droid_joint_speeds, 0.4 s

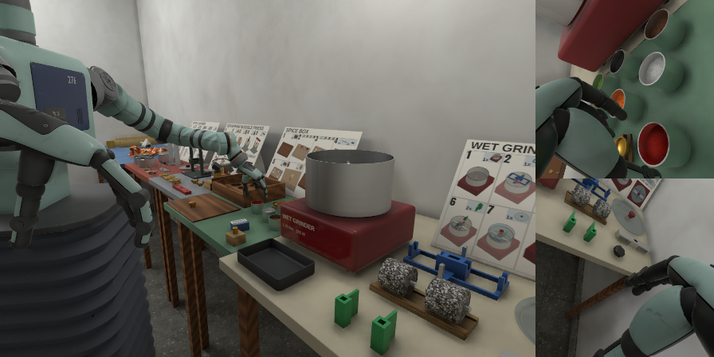R joints 30 140 -57 138 84 -14 45, 310 -428 261, 0 0 -100, 100 0 0, 81, tips 13 -10 103, 18 89 104, 3 90 105. L joints 29 59 -39 104 57 -61 30, 498 285 69, 10 18 -98, -87 50 0, 39, tips 13 -4 104, 13 -75 105, 5 -36 62. Torso joints 301. Base. Camera 445 -671 364, 10 97 -24, 99 -10 -2

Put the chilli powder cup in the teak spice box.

[0.00, 0.00, 0.00, 0.00, 0.00, 0.00, 0.00, 0.00, 0.000, 0.000, 0.000, 0.000, 0.000, 0.000, 0.000, 0.000, 0.000, -0.04, -0.09, -0.04, -0.12, -0.12, 0.12, -0.07, 0.57, 0.000, -0.009, 0.000, 0.000, 0.008, 0.000, 0.000, 0.000, 0.000, 0.000, 0.000, 0.000, 0.000]
